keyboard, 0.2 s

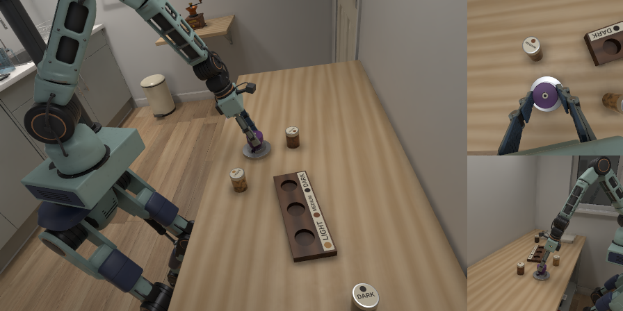R -42 555 806, 33 94 1, 1 1 -100, 54. Base. Camera 630, -12 61 78, 98 20 0

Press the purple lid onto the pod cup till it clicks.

> a1 f10 x12
